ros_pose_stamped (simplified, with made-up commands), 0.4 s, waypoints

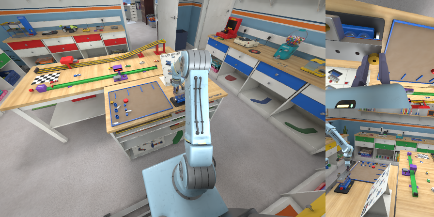R 615 -178 141, 0 0 -100, -39 92 0, 23. Base. Camera 13 157 695, 62 -24 -75, -35 -93 0
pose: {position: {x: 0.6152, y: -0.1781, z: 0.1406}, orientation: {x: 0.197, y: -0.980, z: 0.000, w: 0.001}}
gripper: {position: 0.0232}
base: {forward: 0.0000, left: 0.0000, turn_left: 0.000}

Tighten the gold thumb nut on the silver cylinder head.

pose: {position: {x: 0.6263, y: -0.1777, z: 0.1396}, orientation: {x: -0.270, y: -0.963, z: 0.002, w: 0.002}}
gripper: {position: 0.0173}
base: {forward: 0.0000, left: 0.0001, turn_left: 0.000}
